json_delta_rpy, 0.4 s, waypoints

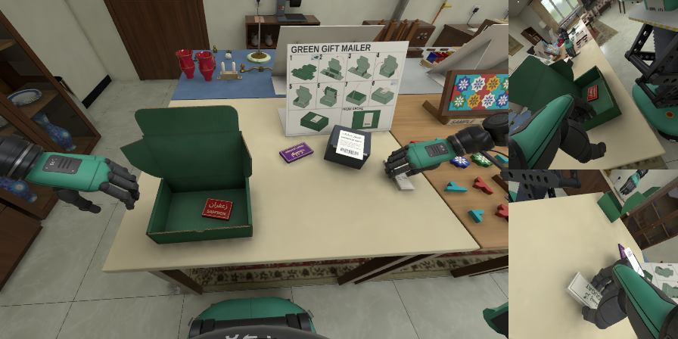R 480 -487 815, 21 1 -98, -1 100 1, 37, tips 16 24 124, 20 76 125, 4 75 126, -13 73 122, -27 73 109. L 344 278 928, -1 0 -100, -16 99 0, 51, tips 14 -14 124, 21 -80 125, 4 -80 125, -12 -81 122, -27 -82 109. Base. Head -3 43. Camera 139 -4 1282, 63 -4 -77, -5 -100 1

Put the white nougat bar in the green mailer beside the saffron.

{"right": {"position": {"x": -1.1, "y": 2.4, "z": 81.7}, "rotation": {"roll": -0.4, "pitch": 0.3, "yaw": 0.0}, "grip": 0.24, "thumb": {"thumb_x": -1.2, "thumb_y": 12.6, "thumb_z": -2.9}, "index": {"index_x": 1.1, "index_y": -4.5, "index_z": 0.0}, "middle": {"middle_x": 0.1, "middle_y": -9.2, "middle_z": -2.8}, "ring": {"ring_x": 0.0, "ring_y": -2.6, "ring_z": 0.0}, "little": {"little_x": 0.0, "little_y": -0.2, "little_z": 0.0}}, "left": {"position": {"x": 0.1, "y": -0.1, "z": -0.2}, "rotation": {"roll": -0.1, "pitch": 0.0, "yaw": -0.8}, "grip": 0.54, "thumb": {"thumb_x": 0.1, "thumb_y": -0.1, "thumb_z": 0.0}, "index": {"index_x": -0.1, "index_y": 1.0, "index_z": 0.0}, "middle": {"middle_x": 0.0, "middle_y": 0.6, "middle_z": 0.0}, "ring": {"ring_x": 0.1, "ring_y": 1.4, "ring_z": 0.1}, "little": {"little_x": -0.4, "little_y": 0.4, "little_z": 0.0}}, "base": {"forward": -0.1, "left": 0.0, "turn_left": 0.0}, "head": {"pan": 0.1, "tilt": 0.1}}
